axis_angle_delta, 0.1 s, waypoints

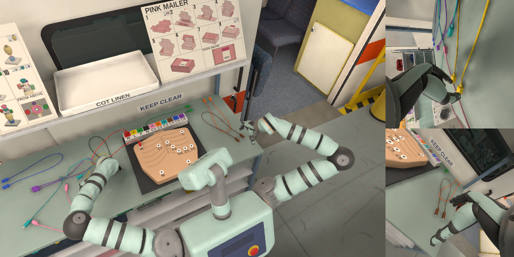R 439 -316 140, 0 0 -100, 100 0 0, 81, tips 13 -10 103, 18 89 104, 3 90 105. L 530 469 30, -50 40 -77, -62 -78 0, 16, tips 13 -20 104, 13 -60 105, 5 -36 62. Base. Camera -134 243 1096, 58 -27 -76, -44 -90 -2

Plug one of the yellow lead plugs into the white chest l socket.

right position: 0.0 0.0 0.0; rotation: -0.92 0.35 0.18 0.2
left position: -0.4 0.3 -1.1; rotation: -0.73 0.13 -0.68 0.5; gripper: 1.6; thumb: 0.0 -0.1 0.0; index: 0.0 0.0 0.0; middle: 0.0 0.0 0.0
base: 0.0 0.0 0.0
